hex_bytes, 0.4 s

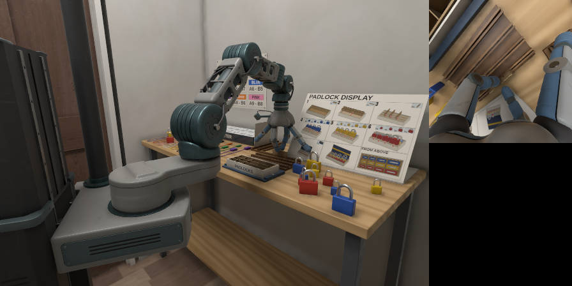R 268 275 997, 0 100 0, 74 0 67, 12, tips 0 -15 157, 124 0 138, 0 15 157, -124 0 138. Base. Camera 1146, -1 24 97, 100 4 0

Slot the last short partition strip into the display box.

8017FA86F800800800ECF800800800800800800800800800800800800800800800
